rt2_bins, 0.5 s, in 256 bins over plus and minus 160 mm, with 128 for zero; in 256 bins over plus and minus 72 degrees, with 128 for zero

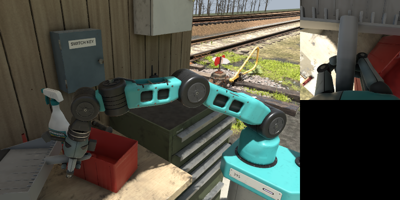R 665 -321 130, 25 -18 -95, -56 -83 1, 0, tips 0 -14 114, 19 -23 84, 0 -18 82, -19 -18 82. Camera 870 215 585, -66 -64 -40, -70 72 0

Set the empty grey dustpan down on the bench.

0 134 127 122 127 127 127 255 128 129 123 128 128 128 128 128 128 128 128 128
